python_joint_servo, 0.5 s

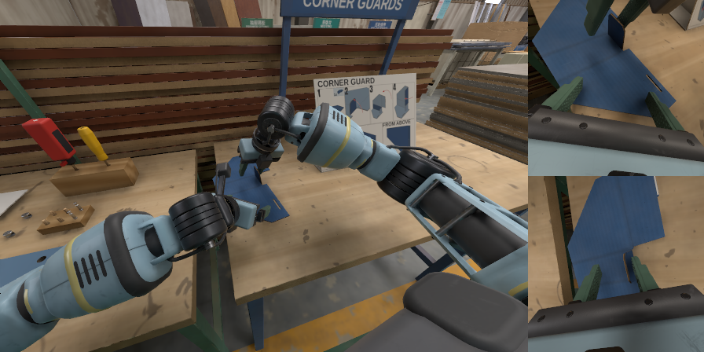R joints 112 37 -64 94 -112 86 54, 648 -179 46, 39 17 -90, -1 -98 -19, 50. L joints 106 11 -78 105 -144 66 49, 548 -128 18, 55 -55 -62, -71 -71 0, 104. Torso joints 263. Base. Head -24 39. Camera 234 -35 375, 71 -32 -62, -41 -91 0
right.servo_j([1.951, 0.642, -1.111, 1.632, -1.963, 1.495, 0.943])
right.gripper.move(0.050)
left.servo_j([1.845, 0.196, -1.357, 1.825, -2.518, 1.148, 0.848])
left.gripper.move(0.104)
torso.move(0.263)
base.move(0.000, 0.000, 0.000)
head.move(-0.425, 0.675)

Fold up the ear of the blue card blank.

right.servo_j([2.062, 0.490, -1.154, 1.221, -1.767, 1.760, 0.685])
right.gripper.move(0.035)
left.servo_j([1.841, 0.191, -1.369, 1.808, -2.508, 1.151, 0.840])
